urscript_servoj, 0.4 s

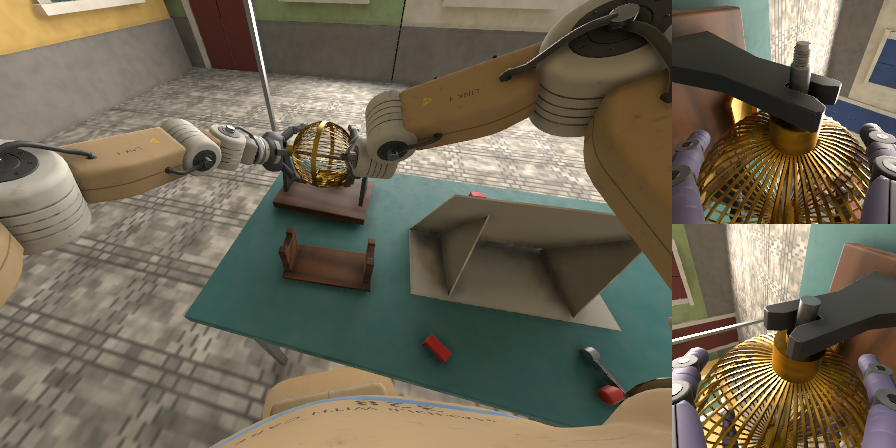R joints 114 7 -125 89 -49 -36 -1, 631 -130 148, 85 0 -53, -52 16 -84, 126, tips 0 -74 146, 0 74 147. L joints 95 6 -113 50 -11 9 -61, 679 -12 138, 59 -65 -49, 52 -16 84, 126, tips 0 74 146, 0 -74 147. Torso joints 405. Base. Camera 110 -12 491, 64 -10 -76, -16 -99 0
servoj([1.9869, 0.1248, -2.1849, 1.5465, -0.8488, -0.6337, -0.0224]) # right
rq_move(0) # right
set_thumb([0.000, -0.074, 0.146]) # right
set_index([0.000, 0.074, 0.147]) # right
servoj([1.6498, 0.1074, -1.9654, 0.8734, -0.1964, 0.1563, -1.0672]) # left
rq_move(0) # left
set_thumb([0.000, 0.074, 0.146]) # left
set_index([0.000, -0.074, 0.147]) # left
set_torso([0.405])
set_base([0.000, 0.000, 0.0000])

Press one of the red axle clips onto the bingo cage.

servoj([2.0081, 0.1426, -2.1711, 1.6054, -0.8870, -0.6493, 0.0139]) # right
set_thumb([0.000, -0.072, 0.146]) # right
set_index([0.000, 0.071, 0.147]) # right
servoj([1.6702, 0.1529, -1.9614, 0.9505, -0.2020, 0.1289, -1.0648]) # left
set_thumb([0.000, 0.072, 0.146]) # left
set_index([0.000, -0.071, 0.147]) # left
